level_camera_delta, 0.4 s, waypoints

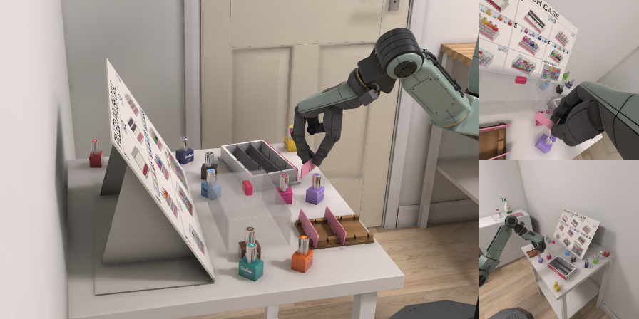R 153 526 1164, -6 100 2, -87 -7 49, 0, tips 20 48 148, 31 64 150, 9 64 150, -13 50 68. Base. Camera 632, 1 42 91, 100 -2 0

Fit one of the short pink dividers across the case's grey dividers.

R460500548501533501501t501511496i499495498m499494497r499501499 B500500500
